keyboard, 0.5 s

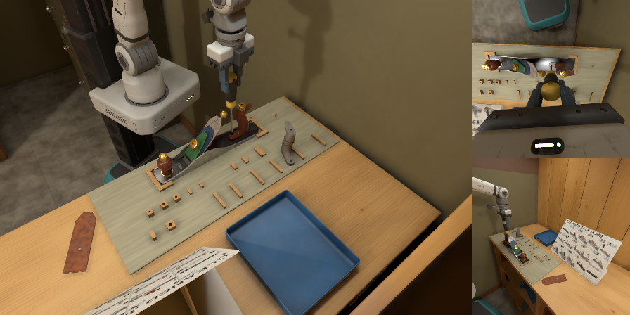R -9 480 671, 0 100 0, 72 0 69, 31. Camera 1510, 1 75 66, 100 -1 0

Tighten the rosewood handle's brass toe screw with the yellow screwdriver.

> d3 w1 e64 x9
